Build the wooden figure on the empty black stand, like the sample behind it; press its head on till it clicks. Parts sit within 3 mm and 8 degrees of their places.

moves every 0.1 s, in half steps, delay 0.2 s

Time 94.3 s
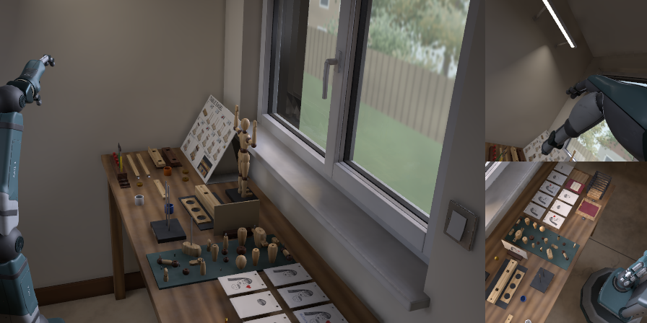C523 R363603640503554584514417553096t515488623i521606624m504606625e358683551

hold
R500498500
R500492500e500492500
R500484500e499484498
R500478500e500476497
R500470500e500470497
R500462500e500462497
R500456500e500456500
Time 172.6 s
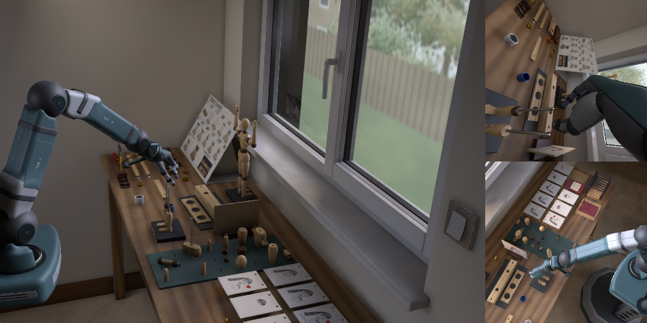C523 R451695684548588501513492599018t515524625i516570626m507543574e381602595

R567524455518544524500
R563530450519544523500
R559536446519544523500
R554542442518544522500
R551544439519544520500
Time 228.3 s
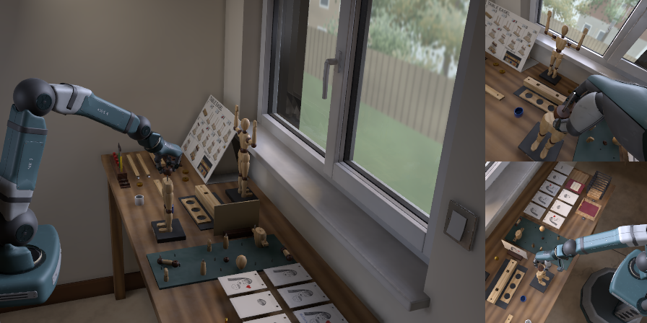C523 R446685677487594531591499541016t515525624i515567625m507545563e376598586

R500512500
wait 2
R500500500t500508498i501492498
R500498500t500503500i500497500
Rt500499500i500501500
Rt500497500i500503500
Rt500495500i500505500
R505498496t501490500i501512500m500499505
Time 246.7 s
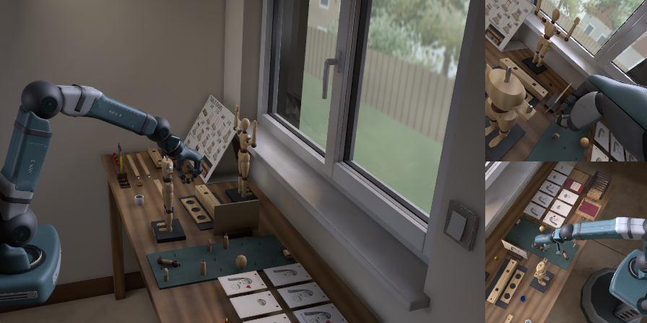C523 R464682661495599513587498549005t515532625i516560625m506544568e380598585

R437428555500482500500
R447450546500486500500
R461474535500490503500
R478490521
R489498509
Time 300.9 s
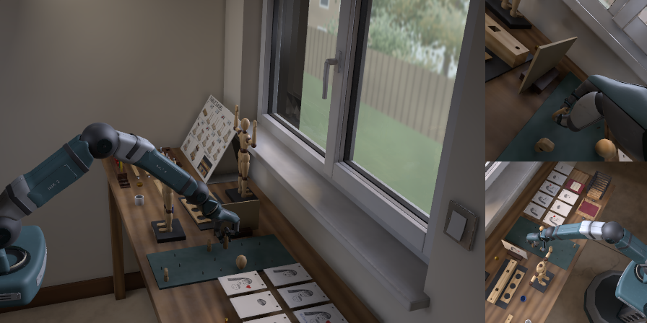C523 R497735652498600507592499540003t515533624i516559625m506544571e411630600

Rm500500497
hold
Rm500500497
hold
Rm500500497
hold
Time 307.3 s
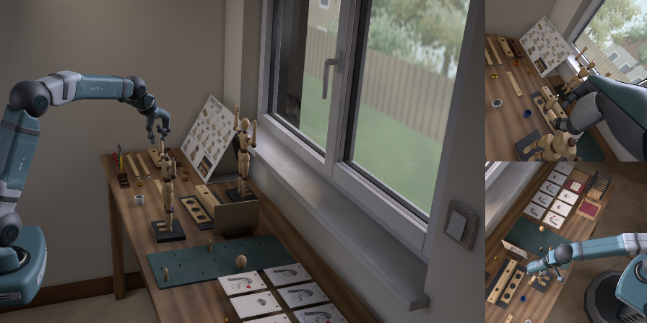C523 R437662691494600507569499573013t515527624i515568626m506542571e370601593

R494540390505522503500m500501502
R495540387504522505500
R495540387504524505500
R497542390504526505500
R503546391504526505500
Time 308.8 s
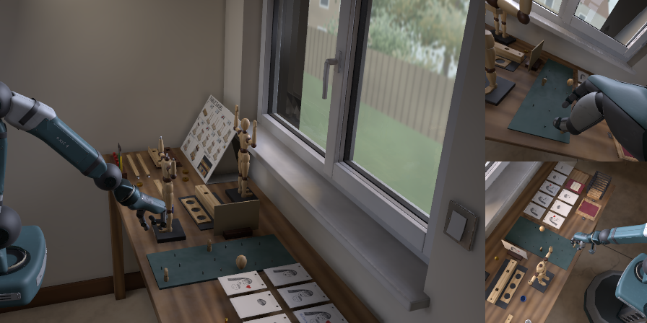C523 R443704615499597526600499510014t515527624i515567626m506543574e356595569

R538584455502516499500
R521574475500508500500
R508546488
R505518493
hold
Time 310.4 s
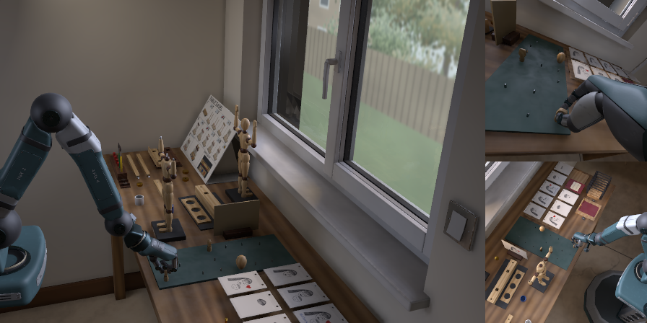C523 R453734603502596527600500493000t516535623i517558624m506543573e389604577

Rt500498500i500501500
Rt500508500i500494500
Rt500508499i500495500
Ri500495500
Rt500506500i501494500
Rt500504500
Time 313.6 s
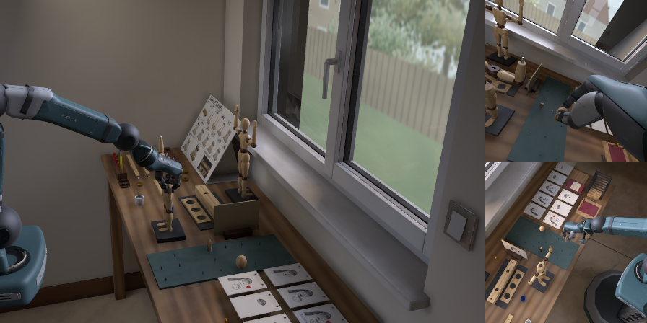C523 R454675627497596527599499513000t515538624i517556626m507545562e354594568

R500416565500488500500
R500428578502486499500t502509498
R500456578502486499500
R501494567500490500500
R499516545501494502500
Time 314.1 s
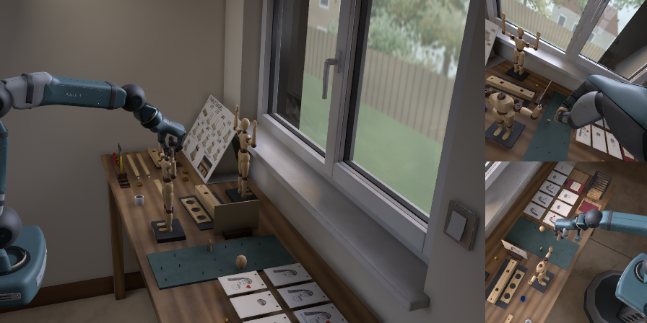C523 R454652643494596527597499524000t515538624i517556626m507545562e357595570

R498512523
hold
hold
hold
R500504500
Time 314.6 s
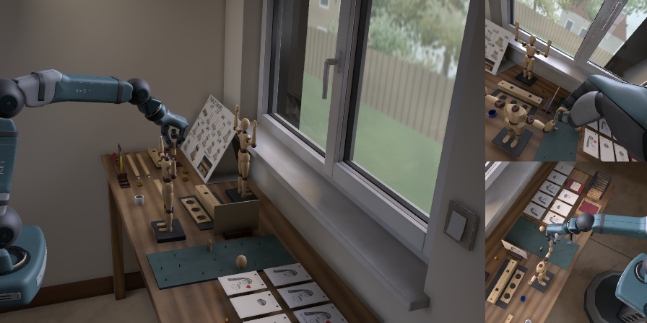C523 R454652653493596527596499529000t516538625i517556626m507545562e361595574

R500508500
R500510500
R500512500
R500512500
R500512500
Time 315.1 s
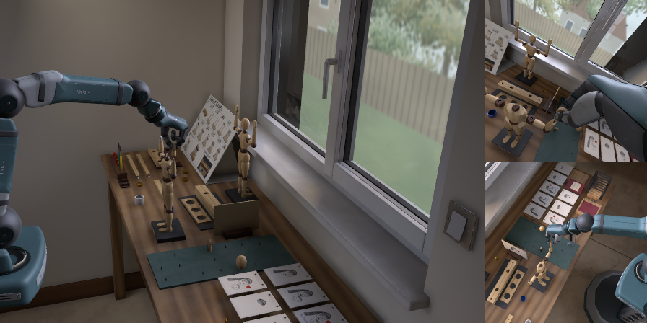C523 R454653653493596527596499529000t516538625i517556626m507545562e361595574

R500510500
R500506500
hold
hold
R500500500
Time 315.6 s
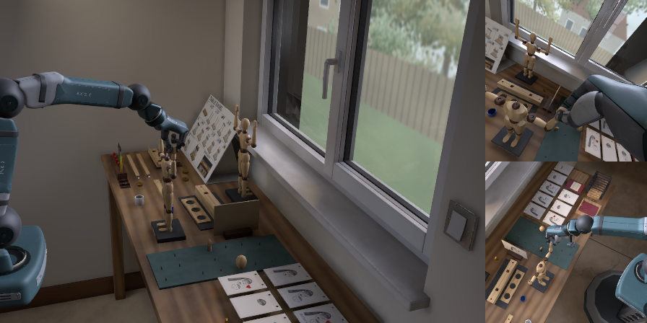C523 R454656653493596527596499529000t516538625i517556626m507545562e361596574

R500504500
R500506500
R500506500
hold
hold
hold
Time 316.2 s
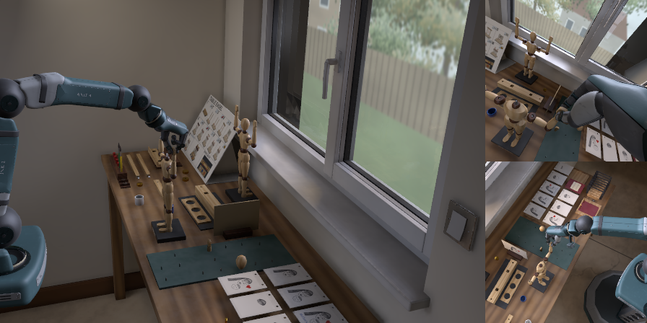C523 R454657653493596527596499529000t516538625i517556626m507545562e362596574

R500504497
R499506496
hold
hold
R502500499
hold
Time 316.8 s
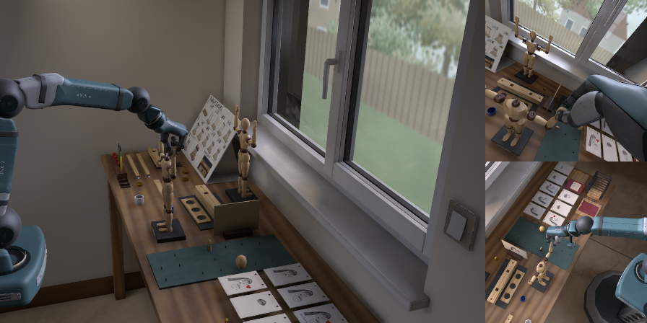C523 R454658652493596527596499529000t516538625i517556626m507545562e361595574

Rt502509497
R500500500
hold
Rt501505499i500495499
Rt499500500i500499500
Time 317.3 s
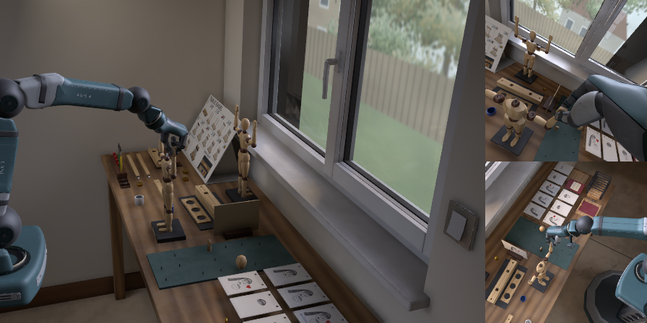C523 R454658652493596527596499529000t516538625i517556626m507545562e361596574

Rt500498500i500502500
Rt500496500i500504500
Rt500492499i499508499m500500502
Rm500499507
Rt499495500i499504500m500499505
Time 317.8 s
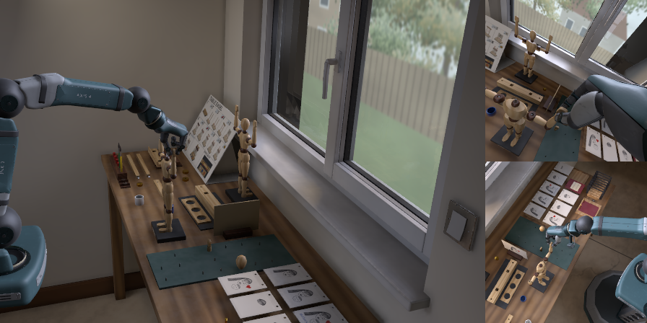C523 R454658652493596527596499529001t516536625i517559626m507545562e361596574

Ri499501500m500499507
Rm500500505
Rm500500505
hold
Rm500500502
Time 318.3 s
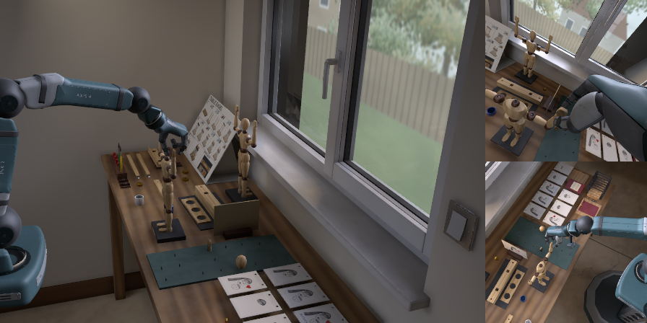C523 R454658652493596527596499529010t515529625i515565625m507543571e361596574

hold
R503512487502504499500
R507532468504510499500
R513554453507518502500
R520572446510522502500
R527586449511524501500
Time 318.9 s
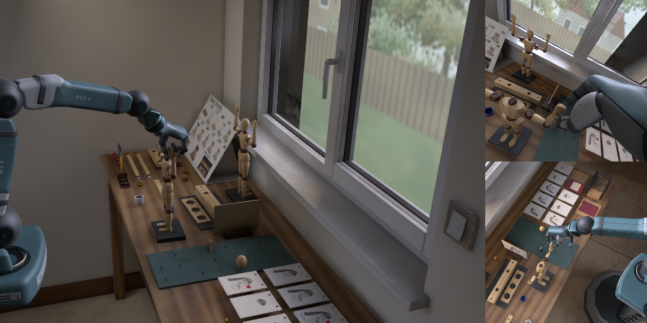C523 R455661650494596528597498526010t515529625i515565625m507543574e361595573

R532592457513522500500
R538594471513520500500
R541596484513520500500
R543598495513518500500
R544596505514516498500
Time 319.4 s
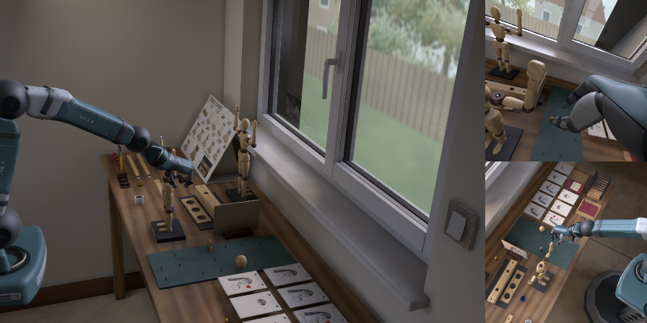C523 R462682639500592539600498506010t515529625i515565625m507543574e365596575

R543594511514514498500
R543594517513512500500
R544592518513512500500
R545592520514512498500
R541586518514510498500
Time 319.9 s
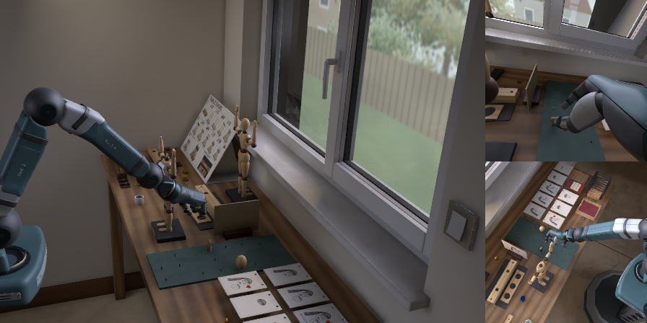C523 R473707642506587549600498492010t515529625i515565625m507543574e385604584

R534572516512508498500
R523548509507506499500
R510522502
R504504499
hold
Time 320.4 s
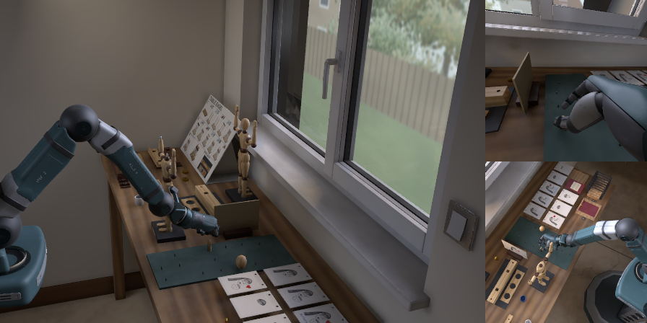C523 R483727647510581557599499484010t515529625i515565625m507543574e401617593

hold
R499514498
R499528498
R502536499
R502532499
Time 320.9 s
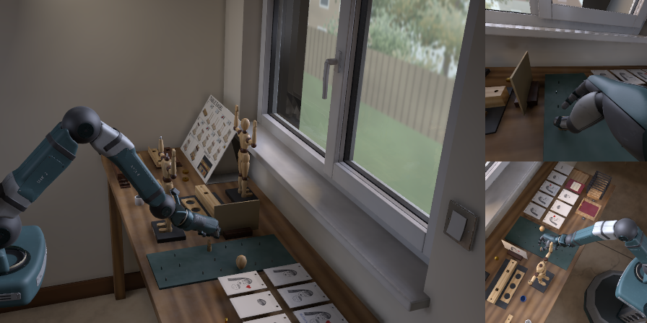C523 R483728647511581558599499483010t515529625i515565625m507543574e402618593

R499520498
hold
hold
hold
Rt500506500i500495500
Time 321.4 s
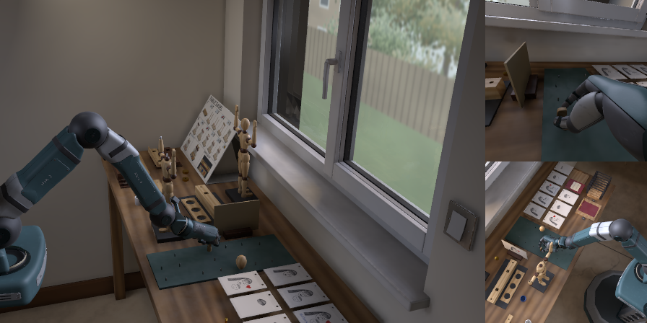C523 R483735646511581557599499483010t515529625i515565625m507543574e405621595

hold
Rt500506500i501495500
Rt500505500i501495500
Rt500505500i501495500
Rt500505500i500495500
Rt500502499i500498499
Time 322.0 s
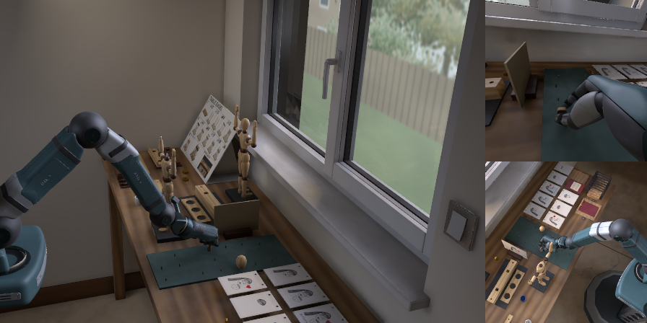C523 R483735646511581557599499483001t515535625i516559626m507543574e405621595

Rt500505498i501495498m500500499
Rt501509496i502491496m500500497
Rt501510497
Rm500500497
Rm500500497
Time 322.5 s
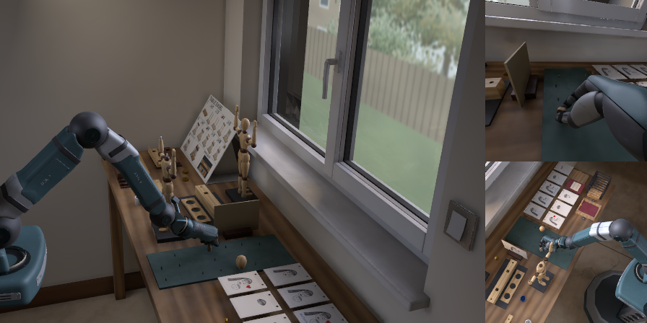C523 R483735646511581557599499483000t515538624i516556625m507543573e405621595

Rm500500497
Rm500500497
hold
R500482500m500500497
R500452500
R499420498m500500497
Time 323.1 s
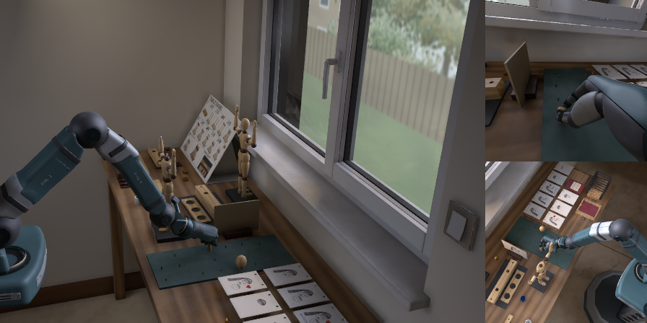C523 R483735646510581557599499483000t515538624i517556625m507544567e405621595

R496400498
R492390496
R486388496m500501498
R479390494
R471394490
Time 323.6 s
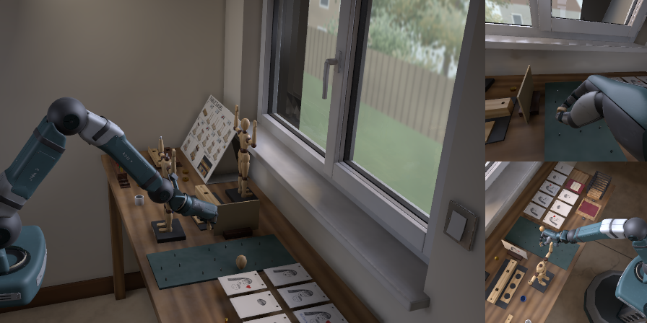C523 R482711646511581558599499483000t515538624i517556625m507544564e394610589

R461398488
R452400486500498500500
R442408483
R434414480500498500500
R428418482500496500500
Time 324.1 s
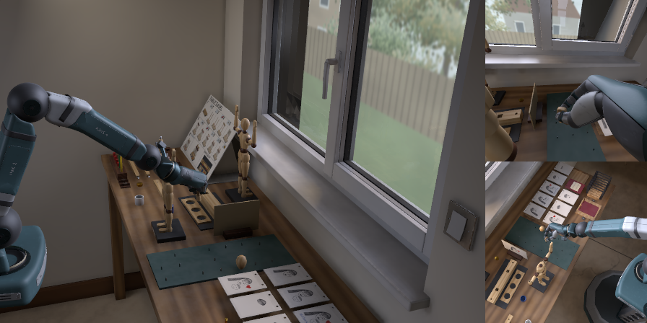C523 R473684642510581558599499484000t515538624i517556625m507545562e375599579

R427418491498494501500
R431416508498492501500
R439414527500488500500
R449414548500486500500
R459418563498484501500
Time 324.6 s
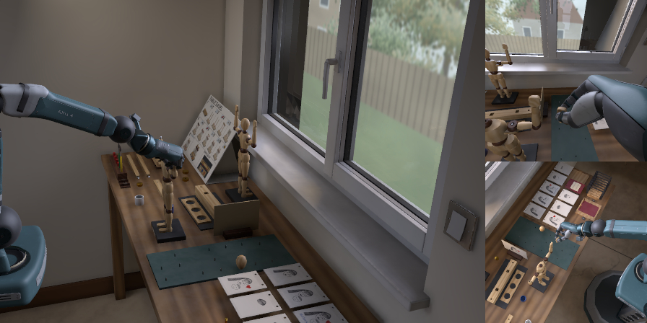C523 R455662640507581558599499489000t515538624i517556625m507545562e352594567

R467424577498482501500
R476430587500482500500
R483434592501482502500
R487436594501484502500
R487442597502484499500
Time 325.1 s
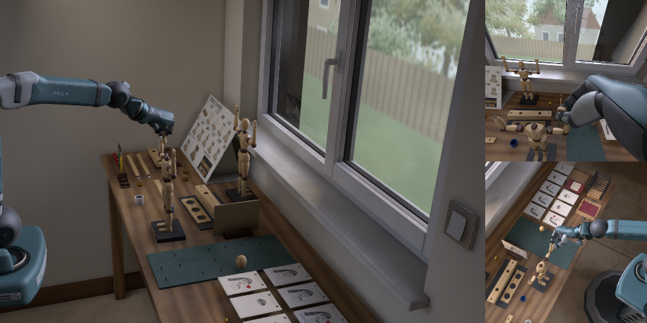C523 R446642658498581558600499504000t515538624i517556625m507545562e350594566

R485450601502484499500
R483480598502484499500
R482524593501486502500
R480562585501488502500
R479582575503488500500
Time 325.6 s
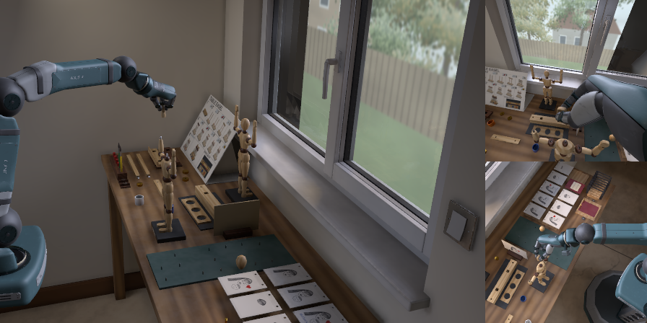C523 R443632682490581557598499519000t515538624i517556625m507545562e360596577

R480582561502490499500
R484570550502492499500
R490548535
R494524515
R497504503
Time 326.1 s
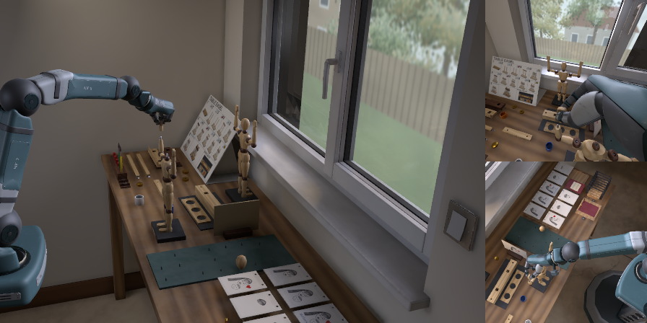C523 R438651699485581556596499527000t515538624i517556625m507545562e366599588

R499498498500500500500
hold
hold
R500502500
R502506499
R502512499
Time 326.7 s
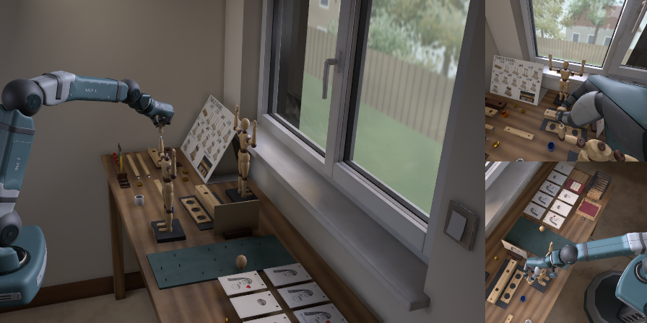C523 R438652700484581557596499528000t515538624i517556625m507545562e367599589

R500512497
R499512498
R500510500
R500510500
R502506499
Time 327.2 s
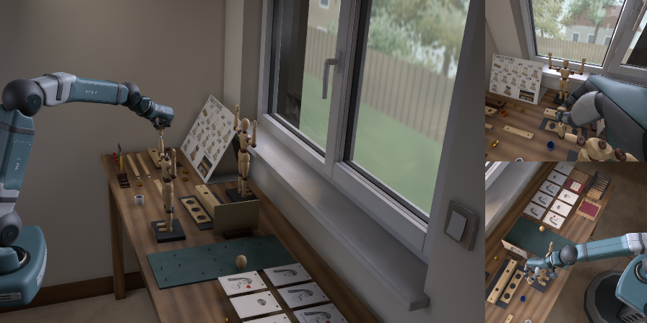C523 R438655700485581557596499528000t515538624i517556625m507545562e367599589

hold
hold
R500500500
R500502500
R498508501
R498514501
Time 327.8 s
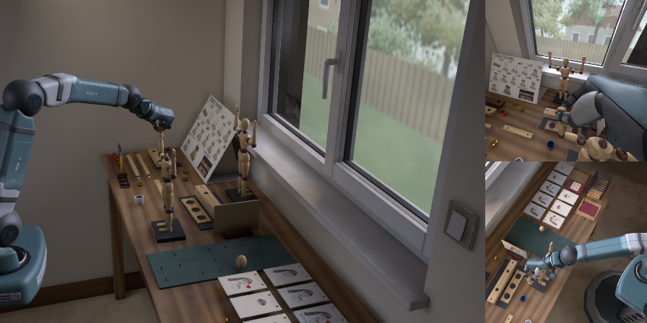C523 R438656700485581557596499528000t515538624i517556625m507545562e368599589

R498510501
hold
hold
R500500500t501507497i500494498
Rt500503499i500498499
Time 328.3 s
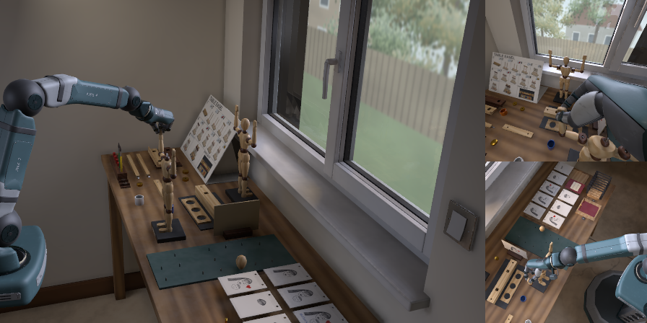C523 R438658700484581557596499528000t515538624i517556625m507545562e368600590

Rt500499500i500501500
Rt500497500i500503500
Rt500495500i500504500
Rt500492500i500507500m500500502
Ri499505500m500499507
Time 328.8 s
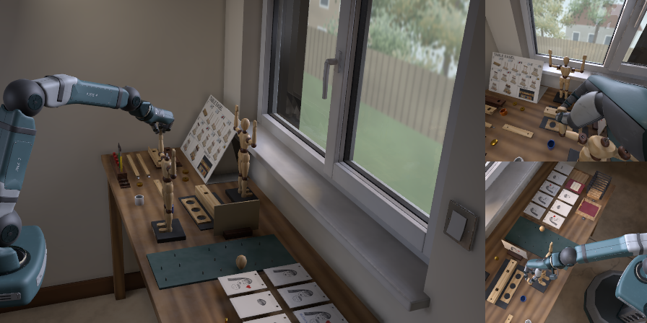C523 R438658700484581557596499528001t515536624i516559625m507545562e368600590

Rt500496500m500499505
Rt500499500m500499504
Rm499500502
hold
Rm500500502
Rm500500502
R502500496t500494500i500505500m500500502
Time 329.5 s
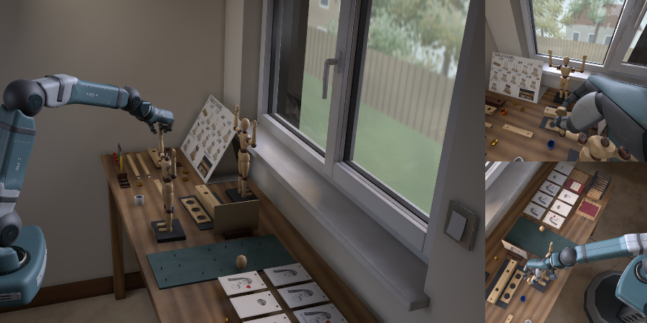C523 R438658700484581557596499528010t515529624i515565625m506543569e368600590

R512496474499504498500t500488500i500512500m500500502
R529496450496506498500m500500502
R553510438491506495500m500500502
R576530442485504492500m500500502
R589544447484502490500
R591546447482502491500
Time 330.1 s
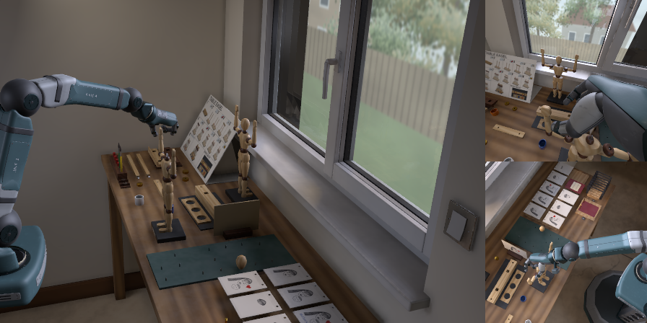C523 R443658692488583555597498525026t515518624i515576625m506543573e368599587

R589546444482502491500
R592546444482500491500
R592546444482500491500
R592544444482500494500
R589546444482498494500
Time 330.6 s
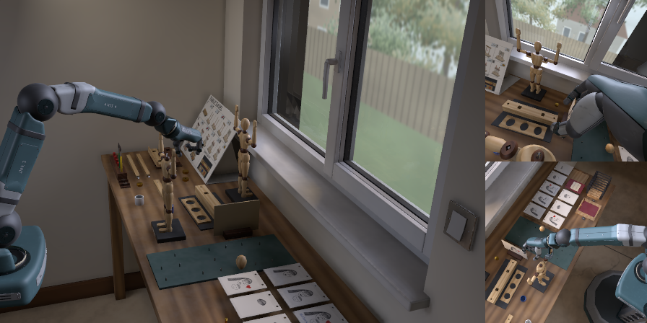C523 R466671678495591541597494524028t515517624i515577625m506543574e378603590

R588550443482498494500
R582554439483498496500
R575558437483498496500
R567564434483498496500
R560568432485498497500
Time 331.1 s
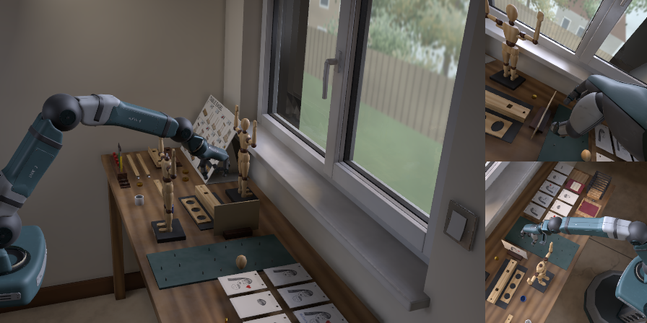C523 R489683663499597526596494527028t515517624i515577625m506543574e391610593

R550574429485498497500
R544578427486498496500
R535580427487498497500
R527582426489498499500
R522582427489498499500
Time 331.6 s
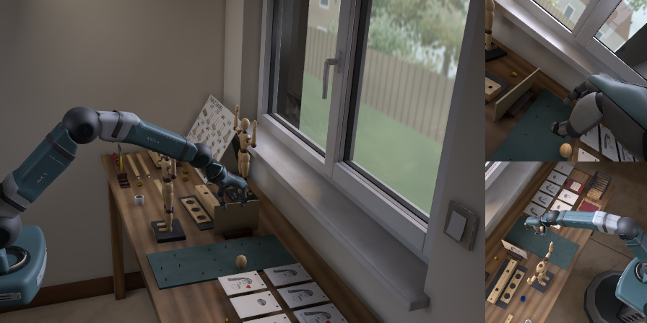C523 R503702646501599513595496530028t515517624i515577625m506543574e403618591

R519582427489498499500
R519574435490500501500
R515560446493500501500
R509536467
R503514487497500500500
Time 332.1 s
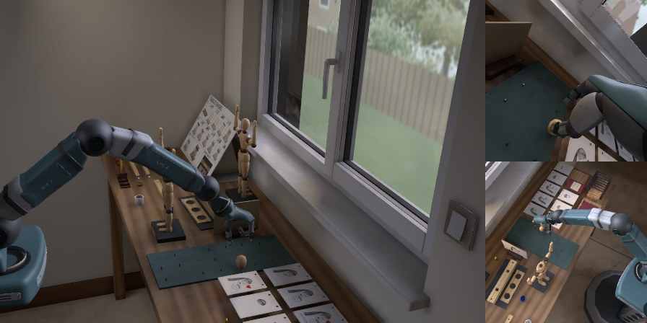C523 R509723627501600503595498531028t515517624i515577625m506543574e412625588

hold
hold
R500514497
R499528496
R500536497
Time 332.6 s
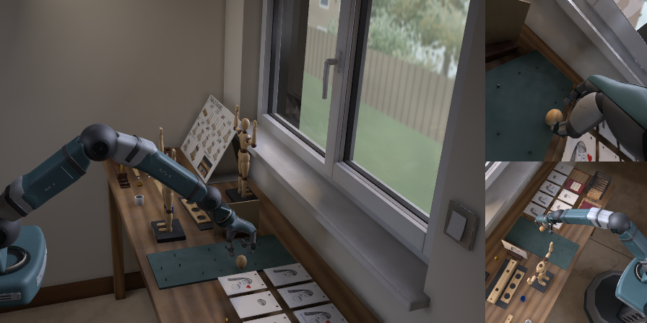C523 R510728623501600500595499532028t515517624i515577625m506543574e414627587

R500532500
R500518500
hold
R500500500
hold
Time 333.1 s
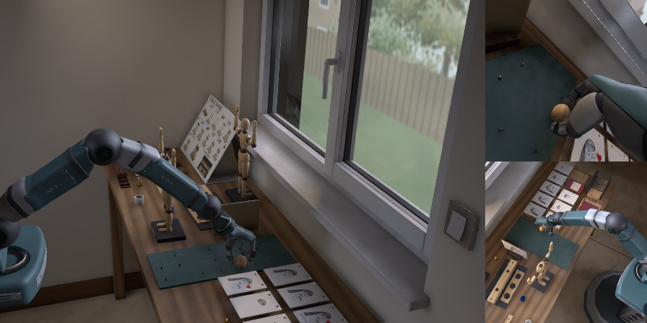C523 R510735623501600500595499531028t515517624i515577625m506543574e416630588

Rt500506500i500496500
hold
Ri500496500
Rt500504500i500496500
Rt500504500i500496500
Rt500504500i500496500
